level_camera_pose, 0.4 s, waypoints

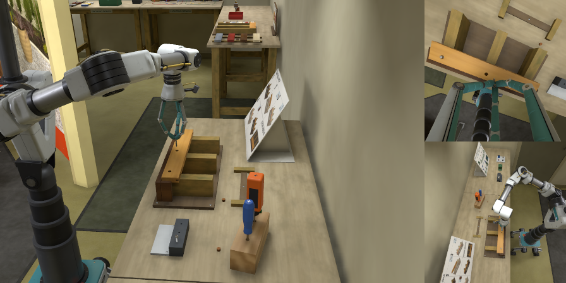R -142 639 1304, 0 100 -1, -22 -1 -97, 1, tips 0 -9 198, 5 3 199, -6 3 198. Base. Camera 815, -1 45 89, 100 2 0
R465660576500600499478499403001t500500500i500500500m500500500 B500500500

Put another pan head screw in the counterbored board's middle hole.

R464664584500600500479500402000t500501500i500499500m501499500
